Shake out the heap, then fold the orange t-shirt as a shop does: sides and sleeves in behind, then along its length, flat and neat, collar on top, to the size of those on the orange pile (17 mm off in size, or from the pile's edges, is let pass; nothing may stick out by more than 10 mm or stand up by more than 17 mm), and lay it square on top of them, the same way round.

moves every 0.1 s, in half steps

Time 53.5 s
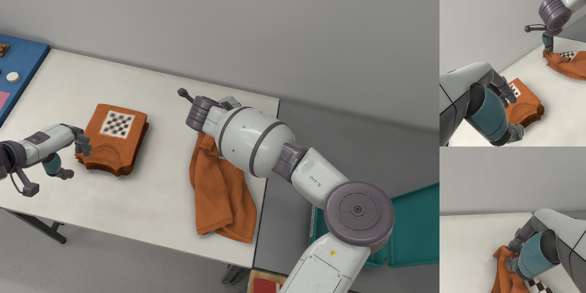C561 R516732401488598517580500560000t522552651i531568654m506566653e575645293 L422693341512599505462509408044t521474653i530410655m506409655e302670272

R506498498501496502500 L509498503500498500500
R509498495501492502500 L518498505500494500500
R512496492501490502500 L525498505500492500500
R512496492501488504500 L529498506497490499500
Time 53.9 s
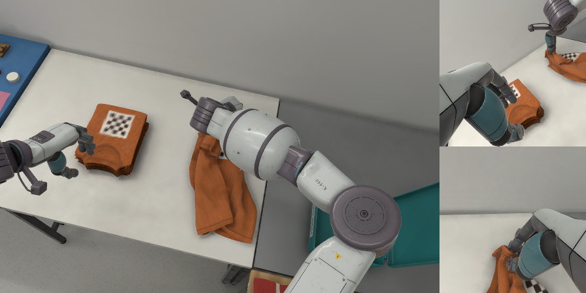C561 R518731400486598516577500564000t522552651i531568654m506566653e578645290 L426693342512599505465509407044t521474653i530410655m506409655e305669276

R514496491501486504500 L530498508497490499500
R516496491501484504500 L532500509499490498500
R518494490501482504500e533510471 L535502510499488498500e532486530
R518494490503482503500e537516470 L536502510498486501500i500501500
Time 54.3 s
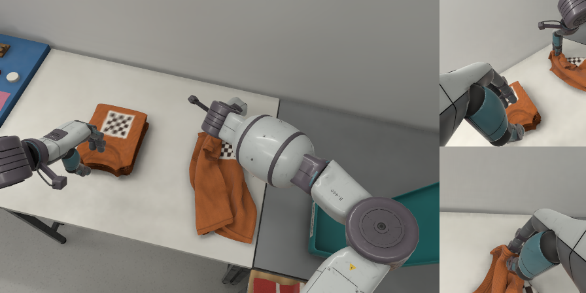C561 R521730398482597515568501573000t522552651i531568654m506566653e584647285 L433693344513599504473508404044t521474653i530410655m506409655e311668282

R520494490503482503500 L538502509497486499500
R520494490501480504500 L541506510499486498500
R520494490501480504500 L543506510499486498500
R520494490502480506500 L543506510497486499500t500499500m500501500
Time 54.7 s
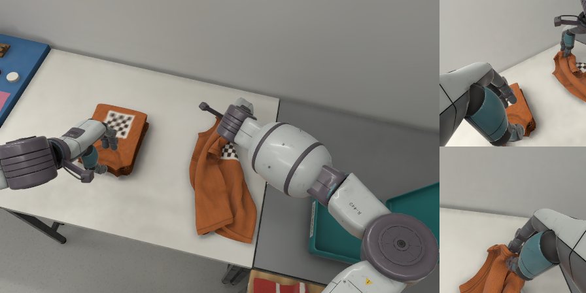C561 R525729396478597514557501582000t521552651i531568654m506566653e592649278 L441694346513599504484507402044t521474653i530410655m506409655e320666291

R521494487502480506500 L543508512497486499500
R523494487501480504500 L545510511499486498500
R521494487501478504500 L545510511499484498500e551490535
R520494490502478506500 L543512512497484499500i500501500
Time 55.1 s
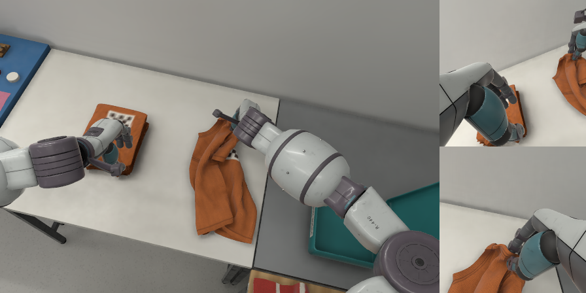C561 R529727393473596511543502590000t521552651i531568654m506566653e598651270 L451695349515599504495505400043t522473653i530410655m506410655e330665298

R522492489502478506500 L543512512498486501500
R522492489502480506500 L545514511499486498500
R522494489501480504500 L545514509499486498500
R522494489501480504500 L541516510497486499500
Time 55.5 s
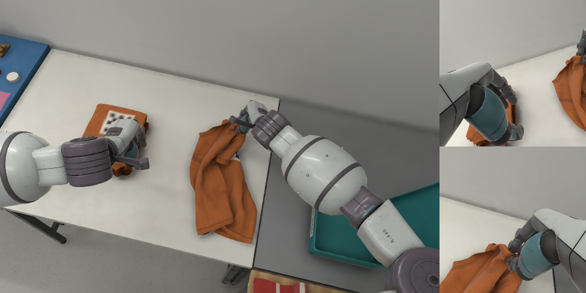C561 R533726391469595507529502596000t521552651i531568654m506566653e603654264 L461698351515599504506503400042t522473653i530411655m506410655e341665305

R520494490502480506500 L539516511497486499500m500501500e551496524
R518494490501482504500 L538516509499486498500e546498521
R517494488501482504500 L538514509499486498500e544500520
R516496491501482504500 L536518508499488498500t500499500
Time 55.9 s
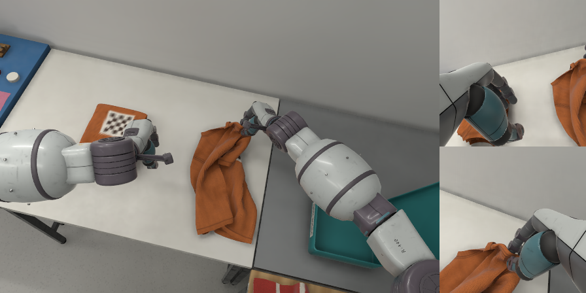C561 R537725389466594504516501599000t521552651i531568654m506566653e606656259 L468701353516599504516502401042t522473653i530411655m506411654e352665310

R516496491501484504500 L534516508500488500500
R514496491501486504500 L532516509498490501500
R515496493501486504500 L528516508497490499500
R511496495501488502500 L525516505499492498500
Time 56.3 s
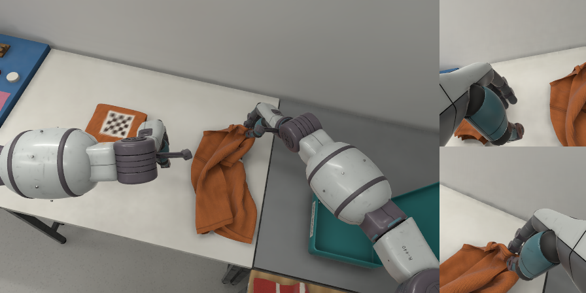C561 R540724387464593501504500600000t521552651i531568654m506566653e608659256 L475705355516599504524500403041t522473653i530411655m506411654e360667313

R509496495501490502500 L521516506499492498500
R507496496501492502500 L516512505500494500500
R505498496501494502500 L511508501
hold
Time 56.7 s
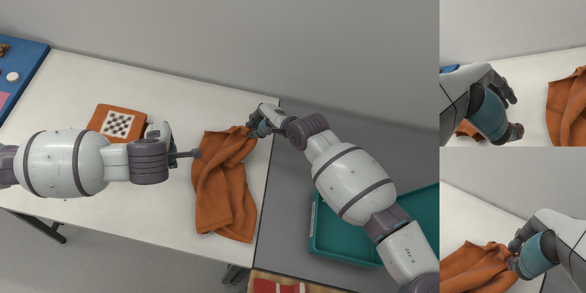C561 R542723386463593499497500600000t521552651i531568654m506566653e609660255 L480708356516599505529500404041t522473653i530411655m506411654e365668315

R500500500 L500500500
hold
hold
hold
hold
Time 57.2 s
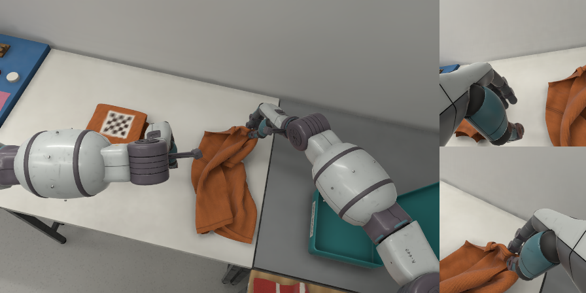C561 R542723385462593499496500600000t521552651i531568654m506566653e609660255 L480708356516599505529500404041t522473653i530411655m506411654e365668315

hold
R500500500500498500500 L506508506500494500500e511494503
R500500500499496503500 L512516513499490503500
R503502501499494503500 L518522517497488505500
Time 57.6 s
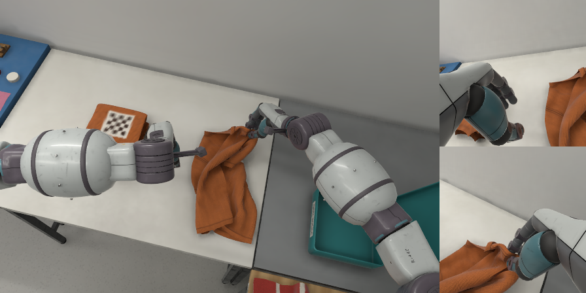C561 R542723385461592498495500600000t521552651i531568654m506566653e609660255 L481710358515599505533500406041t522473653i530411655m506411654e368667316

R503502501499492503500 L521524521497486505500
R501500502499492504500 L524526522497484505500
R501498502499492504500 L524528524496482508500
R502500499499490504500 L527532525496482508500e561486508
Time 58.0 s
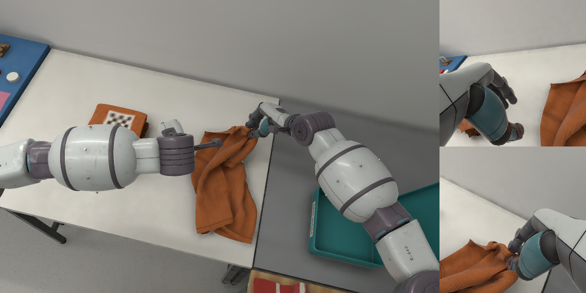C561 R542723386459591495488500599000t521552651i531568654m506566653e609662256 L486716363510599503545498411041t522473653i530411655m506411654e378669318

R502502499499490504500 L527534525496480508500e558472505
R503500501500490506500 L527532525498480507500e560482504
R501500502498490507500 L525532526498482507500
R501502502497488505500 L525532526498482507500
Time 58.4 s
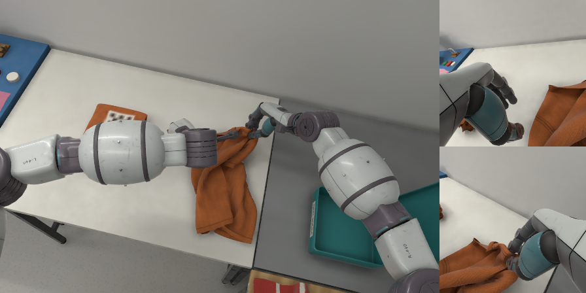C561 R542723385456589490480501598000t521552651i531568654m506566653e609664257 L491723369504600502558499418041t522473653i530411655m506411654e392666319

R501500502499488504500 L524534524498482507500e559500501
R500502500500490506500 L520534519497486505500e554480498
R500498500498490507500 L519528515499488504500e543490497
R500500500497488505500 L514526512501490502500e535508499
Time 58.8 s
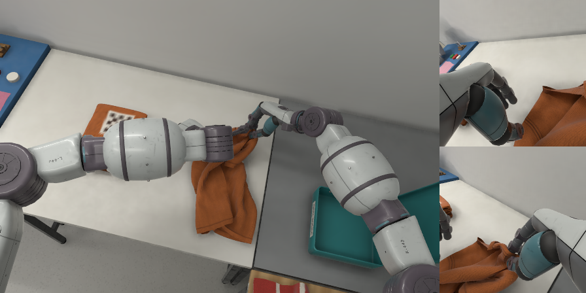C561 R542723385454587486472501596000t521552651i531567654m506566653e608666259 L496730372500600500566500425041t522473653i530411655m506411654e404665319

R501502502499488504500 L511528509501492502500
R499502504499490504500 L508526506500494500500
R501500502497492505500 L507526502500496500500
R500498500497492505500 L505526503
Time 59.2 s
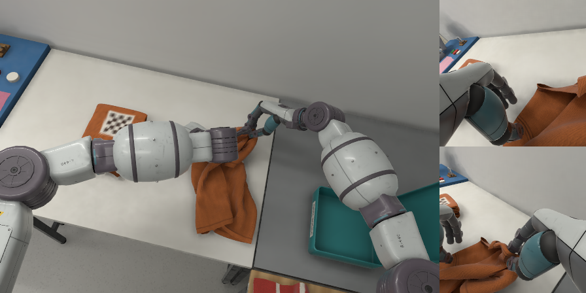C561 R542723386452586482466500594000t521552651i531567654m506566653e606667262 L497735374500600500569500428041t522473653i530411655m506411654e408669319

R502500499499492504500 L505524503500498500500
R501502502499492504500 L503522501
R501500502499492503500 L503522501500498500500
R498500501499494503500 L503518501
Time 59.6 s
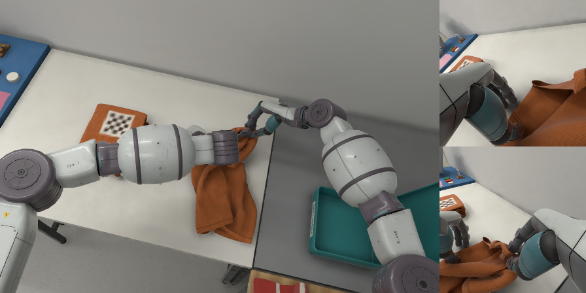C561 R542723386451584478459500591000t521552651i531567654m506566653e605669264 L498741374500600500570500429041t522473653i530411655m506411654e410673319

R500500500499496503500 L502512499500498500500
hold
R500500500500498500500 L500504500
hold
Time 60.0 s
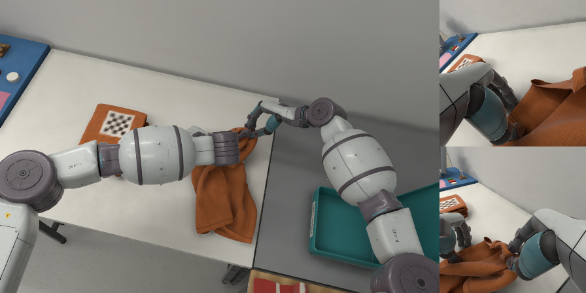C561 R542723385451584477458500591000t521552651i531567654m506566653e605669265 L498742374500600500571500429041t521472653i530411655m506411654e410674319

Lt500501500
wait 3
Lt500499500i500502500m500502500
Lt500498500m500501500
Lt501494499i500504499m500502499
Lt501490499i500507499m500503499
Lt501489498i500507499m500503499
Lt501487497i500508498m500505499
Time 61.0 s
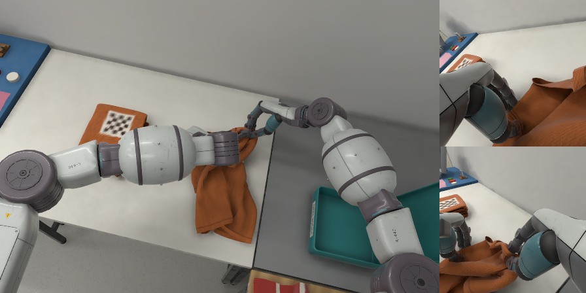C561 R542723385451584477458500591000t521552651i531567654m506566653e605669265 L498742374500600500571500429030t522466652i530417654m506414654e410674319

Lt499504501i500498501m500499501
Lt499506502i500497501m500501501
Lt500502501i500500501
Lt501491498i500506499m500504499
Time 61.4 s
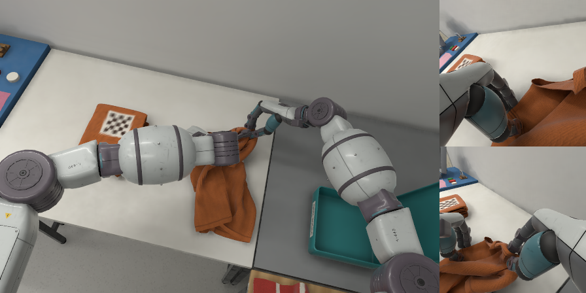C561 R542723385451584477458500591000t521552651i531567654m506566653e605669265 L498742374500600500571500429027t521464652i530419654m506416654e410674319

Lt501486497i500510498m500505499
Lm500504499
Lt500491498i500506498m500504499
Li500504499m500503499
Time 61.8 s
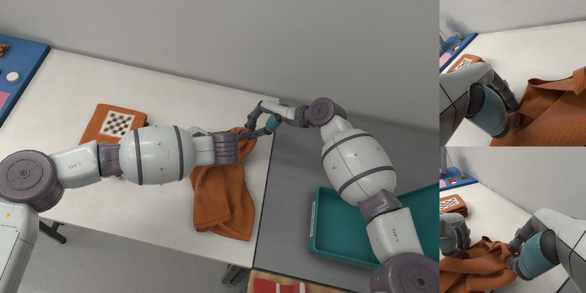C561 R542723386451584477458500591000t521552651i531567654m506566653e605669265 L498742374500600500571500429006t523451650i530428652m506421653e410674319

Lt500495499i500504499m500504499
Lt501495499
Lt501492498i500506499m500504500
Lt501491497i499508498m500504500
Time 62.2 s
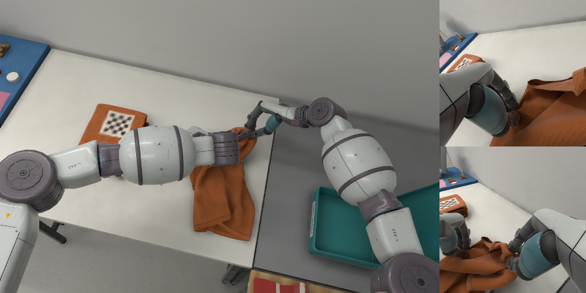C561 R542723386451584477458500591000t521552651i531567654m506566653e605669265 L498742374500600500571500429002t523449650i530429652m506425652e410674319

Lt501489496i499510497m500504499
Lt501487496i499511497m500504499
Lt502486495i500512496
Lt502485494m500503499
Lt502484494i500514495m500503500
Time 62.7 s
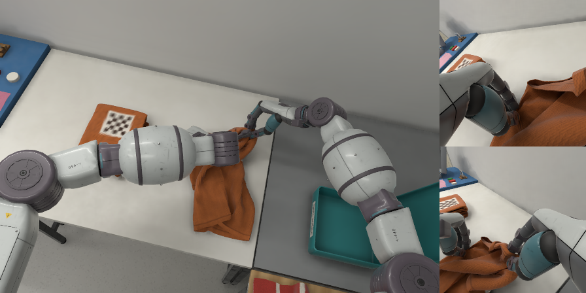C561 R542723385451584477458500591000t521552651i531567654m506566653e605669265 L498742374500600500571500429000t522449650i530430653m506432651e410674319

hold
Lt502483494
Li500515494m500502499
Lt502482493
Li499516494m500503499
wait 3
Lt503482493i500517494
L500498500
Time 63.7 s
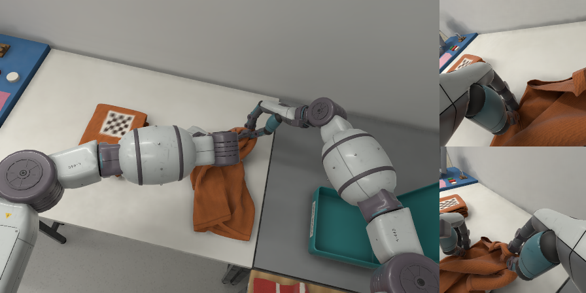C561 R542723385451584477458500591000t521552651i531567654m506566653e605669265 L498742374500600500571500429000t522448651i529430654m506434651e410674319

R500498500500502500500 L500492500500502500500e500486500
R499494498 L500484500500504500500t502481492m501502499
R501492496500502500500 L497476499500504500500
R498492494500504500500 L497472499500504500500
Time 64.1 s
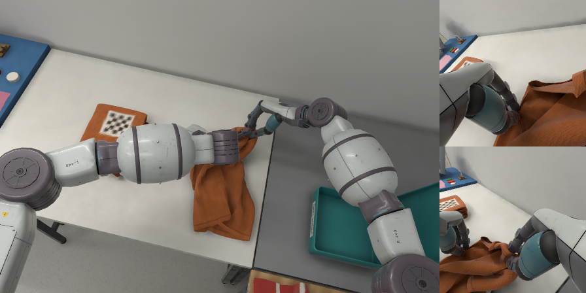C561 R542722385450584477459500591000t521552651i531567654m506566653e605669264 L498739374500600500569500428000t522449651i530430654m506434651e409671319

R498492494500504500500 L496472499500506500500
R500488494500504500500 L496470499500508500500
R500486492502504499500 L493468498502510499500
R498480488502506499500 L491464497503514497500
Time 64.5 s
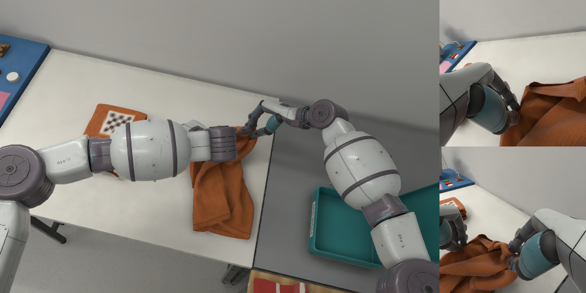C561 R542720384450584479462500592000t521552651i531567654m506566653e607668261 L497732374500600500565500424000t522449651i530430654m506434651e406667319

R501476483501508502500 L489460497503520497500e462470499
R500472479501508502500 L485458498503522497500
R501470477503510501500 L484456497503526495500
R501470477502510499500 L482456495505528494500
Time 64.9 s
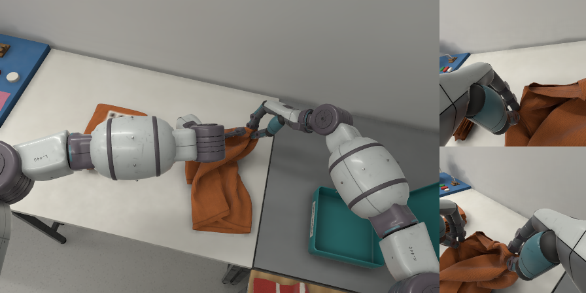C561 R542714380448584484468498595000t521552651i531567654m506566653e610666255 L495723373503600503551501414000t522449651i530430654m506434651e396661319

R501466475502510499500 L480454496506528494500
R501466475503510501500 L480454498505530494500e434476491
R503468476503510501500e516502464 L480456498505530494500e438476490
R503470476501508502500 L482460497504528492500
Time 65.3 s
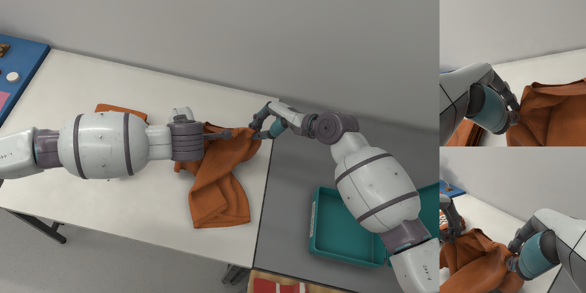C561 R542707375447584490476497597000t521552651i531567654m506566653e614665247 L491713373508600506531503405000t522449651i530430654m506434651e383656317

R502474479501508502500 L483466499504524492500
R499474484502506499500 L485468500503520495500
R502480485502506499500 L489474499503518497500
R501486489 L493482498501512497500
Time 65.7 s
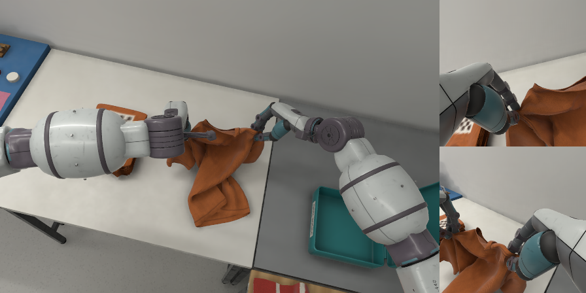C561 R542702371446584493481496598000t521552651i531567654m506566653e616665241 L488707372512599507517505402000t522448651i530430654m506434651e373655315

R501494496 L497492499501506497500
hold
hold
hold
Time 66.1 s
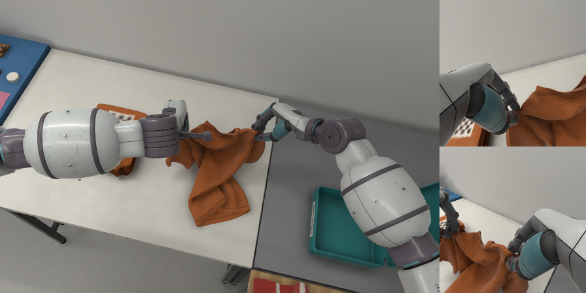C561 R543701370446584494482495598000t521552651i531567654m506566653e616665240 L487705372513599507513506401000t522448651i530430654m506434651e371656315

hold
hold
hold
hold
hold
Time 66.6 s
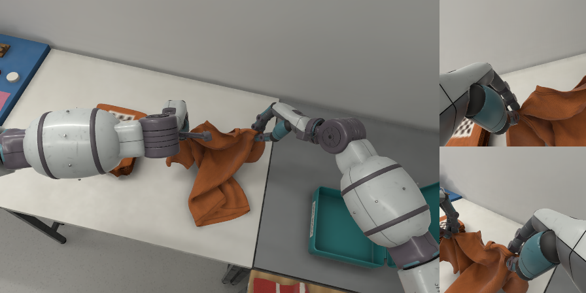C561 R543701370446584494482495598000t521552651i531567654m506566653e616665240 L487706372513599507513506401000t522448651i530430654m506434651e371656315

R500500500500502500500
hold
hold
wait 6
R500482492 L496480495499502498500e490484495
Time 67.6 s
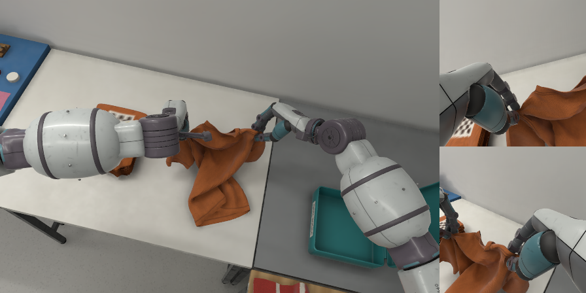C561 R543701370446584494482495598000t521552651i531567654m506566653e616665240 L487706372513599507513506401000t522448651i530430654m506434651e371656315

R497462482502504499500 L495460489501506497500
R497448476504506499500 L493446483503508495500
R496446474504504499500 L492444481503508495500
R495446476504504499500 L491442486505508494500
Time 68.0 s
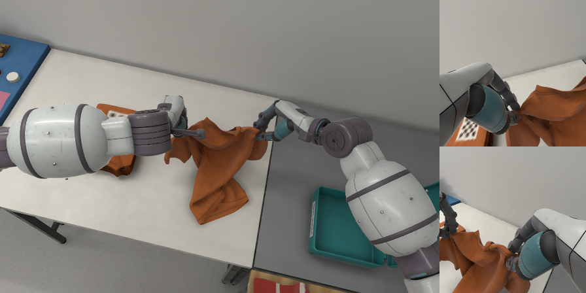C561 R542691365446584498485493599000t521552651i531567654m506566653e617664236 L486695369517598508508507401000t522448651i530430654m506434651e367651313

R495444476504506499500 L493442485505508494500e475476487
R496440474504506499500 L490438482503510495500e474472485
R495436470504506501500 L490432480503510495500e472472484
R495434470504506501500 L492430480504510492500
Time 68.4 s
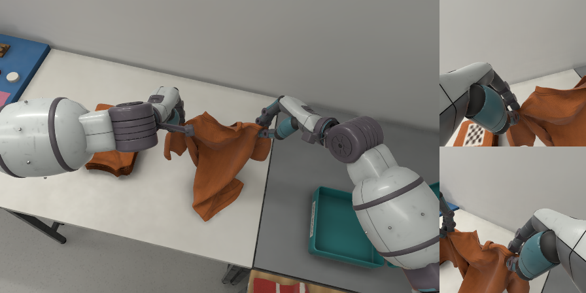C561 R541680361447584502490490599000t521552651i531567654m506566653e619663231 L485684366520597510502509400000t522448651i530430654m506434651e361646310

R495436470504506499500 L492430480504510492500
R496434472504506499500 L490432482502510493500
R496432472502506499500 L490430482502510493500e478476484
R495432470502506499500 L490428480504510492500
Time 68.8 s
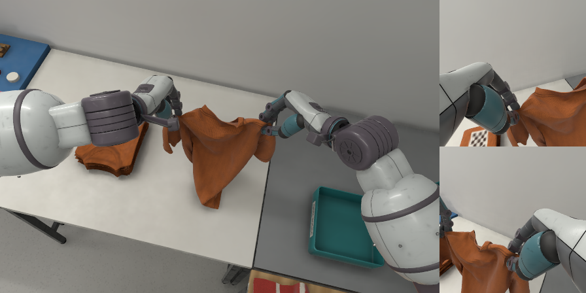C561 R540664354447584508495487599000t521552651i531567654m506566653e619662227 L483666362527596511495513401000t522448651i530430654m506434651e356642307

R494432468504506499500 L491428478505512494500
R495432470506506498500 L490430480505512494500
R496434472504506501500 L490430482504510492500e480478483
R496438472504506501500 L490432482504510492500
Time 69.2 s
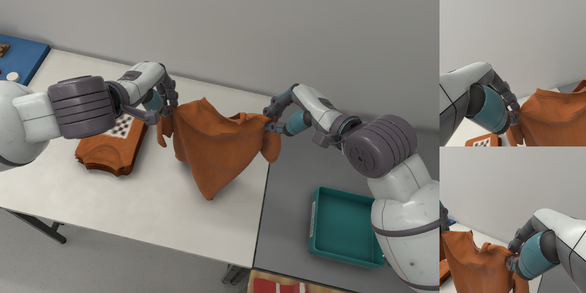C561 R539651348448584513499484599000t521552651i531567654m506566653e620660225 L481653358532594512488516402000t522448651i530430654m506434651e351638303

R496438472504506499500e500496500 L492434481502510493500
R496438472504506499500e499494503 L492438481503508495500
R495444476502506499500 L493438483505508494500
R497444476502506499500 L493442483503510495500
